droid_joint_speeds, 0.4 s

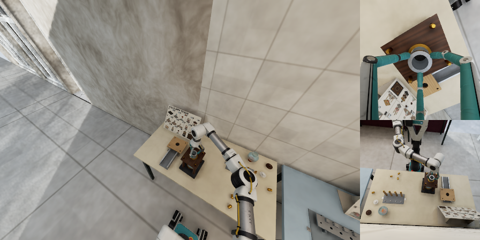R joints 88 -5 -80 56 -98 96 123, 555 194 238, 0 2 -100, -45 89 2, 52, tips 0 -32 198, 28 17 199, -28 16 199. Torso joints 403. Base. Camera 61 39 1149, 60 35 -71, 50 -87 0

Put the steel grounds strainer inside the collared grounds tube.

[-0.01, 0.00, -0.01, -0.02, -0.01, -0.01, -0.01, 0.79, 0.000, 0.000, 0.000, 0.000, 0.000, 0.000, 0.000, 0.000, 0.000, 0.000, 0.000, 0.000, 0.000]
